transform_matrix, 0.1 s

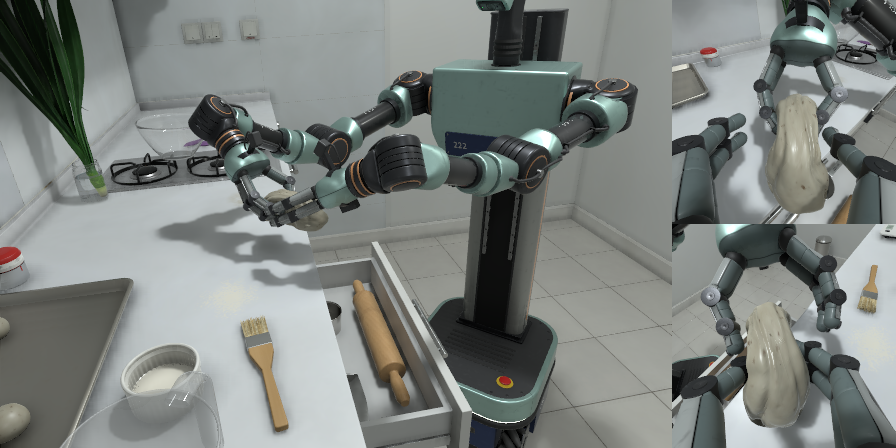R 684 -205 359, 10 77 -63, 99 -13 0, 28, tips 0 -31 145, 12 11 147, -12 15 147. L 687 -175 374, 9 -89 -44, -100 -8 -5, 84, tips 0 52 145, 12 -49 147, -12 -49 147. Camera 1264 346 707, -73 -53 -44, -57 82 -5
right matrix: 0.086 0.991 0.103 0.684 0.624 -0.134 0.770 -0.205 0.777 -0.002 -0.630 0.359; gripper: 0.028; thumb: 0.000 -0.031 0.145; index: 0.012 0.011 0.147; middle: -0.012 0.015 0.147
left matrix: -0.011 -0.995 0.094 0.687 -0.448 -0.079 -0.891 -0.175 0.894 -0.052 -0.445 0.374; gripper: 0.084; thumb: 0.000 0.052 0.145; index: 0.012 -0.049 0.147; middle: -0.012 -0.049 0.147

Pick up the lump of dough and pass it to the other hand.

right matrix: 0.086 0.991 0.103 0.684 0.623 -0.134 0.771 -0.205 0.778 -0.002 -0.629 0.360; gripper: 0.010; thumb: 0.000 -0.022 0.143; index: 0.012 0.003 0.144; middle: -0.012 0.007 0.145
left matrix: -0.011 -0.996 0.094 0.687 -0.448 -0.079 -0.891 -0.175 0.894 -0.052 -0.445 0.374; thumb: 0.000 0.051 0.145; index: 0.012 -0.050 0.147; middle: -0.012 -0.050 0.147
